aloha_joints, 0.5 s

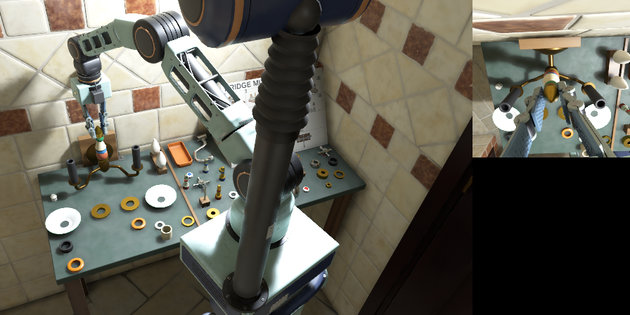R joints -7 57 1 65 0 58 10, 659 86 204, 0 0 -100, -4 -100 0, 24. Torso joints 423. Base. Camera -355 473 1049, 53 -52 -67, -64 -76 9
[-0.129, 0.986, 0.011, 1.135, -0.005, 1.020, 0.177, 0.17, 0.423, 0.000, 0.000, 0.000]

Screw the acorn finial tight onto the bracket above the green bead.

[-0.236, 0.991, -0.190, 1.141, 0.191, 1.022, 0.999, 0.10, 0.423, 0.000, 0.000, 0.000]
